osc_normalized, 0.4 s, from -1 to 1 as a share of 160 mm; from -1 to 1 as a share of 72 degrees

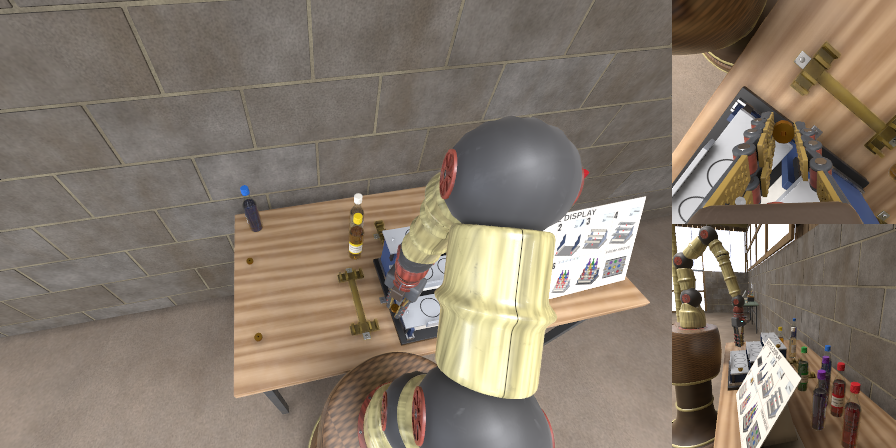R 283 -190 872, 2 0 -100, 92 40 2, 22. Base. Camera 40 151 1716, 55 -32 -77, -50 -87 0

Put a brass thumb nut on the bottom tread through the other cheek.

[-0.137, -0.146, -0.014, 0.004, -0.003, 0.096, 0.82, 0.000, 0.000, 0.000]
